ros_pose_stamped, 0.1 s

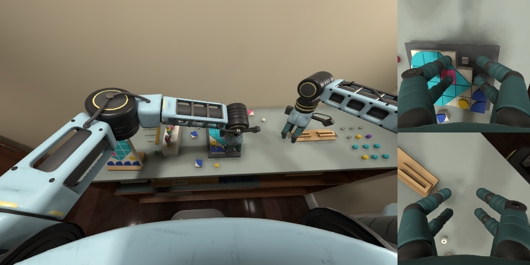R 416 -412 89, -19 -16 -97, -65 76 0, 36, tips 19 -26 131, 19 26 131, -19 26 131, -19 -26 131. L 415 -163 54, 20 -17 -96, -98 0 -20, 35, tips 19 26 131, 19 -26 131, -19 -26 131, -19 26 131. Base. Head -3 56. Camera 125 -6 571, 55 -3 -83, -5 -100 0
right_pose: {position: {x: 0.4156, y: -0.4116, z: 0.0890}, orientation: {x: 0.343, y: -0.931, z: 0.041, w: 0.115}}
right_gripper: {position: 0.0362}
right_thumb: {thumb_x: 0.0186, thumb_y: -0.0259, thumb_z: 0.1310}
right_index: {index_x: 0.0186, index_y: 0.0265, index_z: 0.1307}
right_middle: {middle_x: -0.0186, middle_y: 0.0260, middle_z: 0.1311}
right_ring: {ring_x: -0.0186, ring_y: -0.0259, ring_z: 0.1309}
left_pose: {position: {x: 0.4152, y: -0.1634, z: 0.0541}, orientation: {x: -0.693, y: 0.709, z: -0.134, w: 0.011}}
left_gripper: {position: 0.0352}
left_thumb: {thumb_x: 0.0186, thumb_y: 0.0259, thumb_z: 0.1311}
left_index: {index_x: 0.0186, index_y: -0.0255, index_z: 0.1308}
left_middle: {middle_x: -0.0186, middle_y: -0.0256, middle_z: 0.1310}
left_ring: {ring_x: -0.0186, ring_y: 0.0256, ring_z: 0.1310}
base: {forward: 0.0000, left: 0.0000, turn_left: 0.000}
head: {pan: -0.050, tilt: 0.980}

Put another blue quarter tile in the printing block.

right_pose: {position: {x: 0.4156, y: -0.4118, z: 0.0889}, orientation: {x: 0.343, y: -0.931, z: 0.042, w: 0.116}}
right_index: {index_x: 0.0186, index_y: 0.0265, index_z: 0.1306}
right_middle: {middle_x: -0.0186, middle_y: 0.0257, middle_z: 0.1310}
right_ring: {ring_x: -0.0186, ring_y: -0.0260, ring_z: 0.1310}
left_pose: {position: {x: 0.4154, y: -0.1634, z: 0.0624}, orientation: {x: -0.693, y: 0.709, z: -0.134, w: 0.011}}
left_gripper: {position: 0.0355}
left_thumb: {thumb_x: 0.0186, thumb_y: 0.0256, thumb_z: 0.1310}
left_index: {index_x: 0.0186, index_y: -0.0256, index_z: 0.1307}
left_middle: {middle_x: -0.0186, middle_y: -0.0257, middle_z: 0.1306}
left_ring: {ring_x: -0.0186, ring_y: 0.0255, ring_z: 0.1307}
base: {forward: 0.0000, left: -0.0001, turn_left: 0.000}
